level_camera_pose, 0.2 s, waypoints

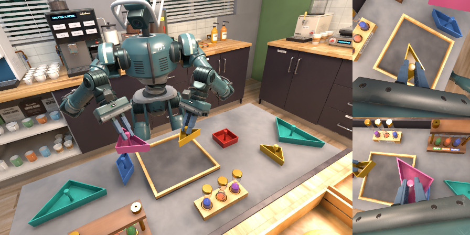R -198 374 493, 40 83 -39, -69 0 -72, 15. L 6 415 557, -36 88 -32, -66 0 75, 14. Base. Camera 561, -4 54 84, 100 8 0
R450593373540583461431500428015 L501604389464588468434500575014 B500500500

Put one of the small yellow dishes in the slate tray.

R451593373540583461431500428000 L499605387464588468434501575000
